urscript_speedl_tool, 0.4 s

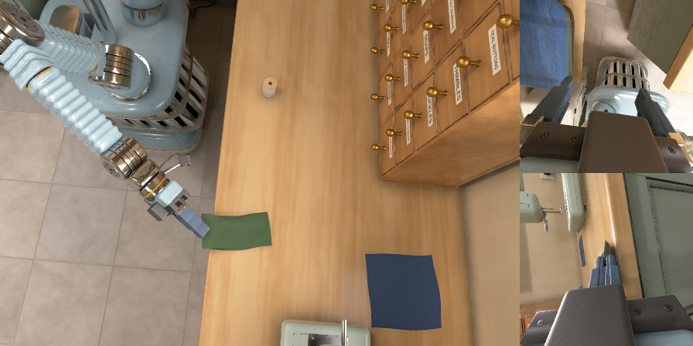R -70 840 116, 71 34 -61, -42 91 2, 3. L 39 777 971, 0 100 0, -8 0 -100, 94. Camera 870, 7 96 28, 100 -7 0

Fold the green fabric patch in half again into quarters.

speedl(in_tool([-0.011, -0.075, 0.008, -0.49, 0.05, -0.43]), a=5) # right
rq_move(255) # right
speedl(in_tool([0.000, 0.000, 0.000, 0.00, 0.00, 0.00]), a=5) # left
rq_move(0) # left
